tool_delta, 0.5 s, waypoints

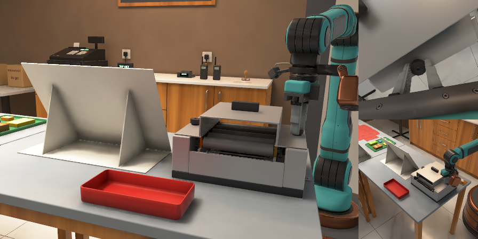R 302 185 786, 0 100 -1, 63 0 78, 27. Camera 296, 1 21 98, 100 -3 0

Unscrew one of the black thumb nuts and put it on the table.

R500501500499500362473
